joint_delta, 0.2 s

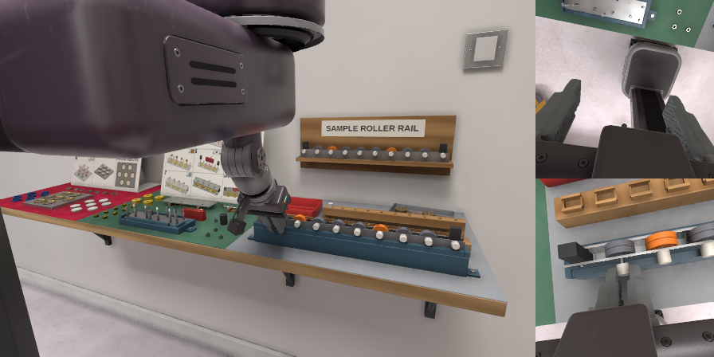R joints -32 38 79 69 29 -42 4, 391 -66 60, 61 0 -79, 0 -100 0, 12. L joints 13 9 21 126 0 25 -14, 329 254 311, 0 0 -100, 0 -100 0, 94. Torso joints 865. Base. Camera -197 -317 326, 88 40 -24, 41 -91 -4

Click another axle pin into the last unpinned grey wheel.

R512509488487500504490489 L499502500498499501501500
